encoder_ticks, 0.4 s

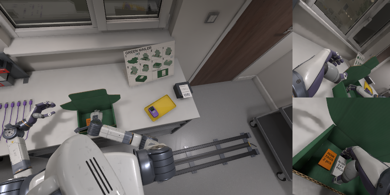R joints 16 7 -62 99 -15 -82 61, 419 52 763, 0 0 -100, 100 4 0, 84, tips 15 -3 124, 22 96 125, 4 96 125, -13 96 122, -28 95 107. L joints -3 22 18 86 -69 68 173, 491 271 925, 5 -99 -9, -99 -4 -11, 36, tips 15 -21 124, 21 -72 125, 4 -72 125, -12 -73 122, -28 -75 109. Torso joints 745. Base. Camera 81 -109 1793, 40 -20 -89, -22 -97 12
2229,2133,1338,3179,1881,1116,2744,84,15,-3,124,22,96,125,4,96,125,-13,96,122,-28,95,107,2019,2298,2248,3031,1263,2820,4012,36,15,-21,124,21,-72,125,4,-72,125,-12,-73,122,-28,-75,109,745,0,0,2048

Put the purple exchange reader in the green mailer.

2235,2129,1345,3219,1887,1074,2726,83,15,-2,124,21,95,125,4,96,125,-13,96,122,-28,97,106,2019,2298,2248,3031,1263,2820,4012,36,15,-21,124,21,-73,125,4,-73,125,-12,-73,122,-27,-75,109,745,0,0,2048
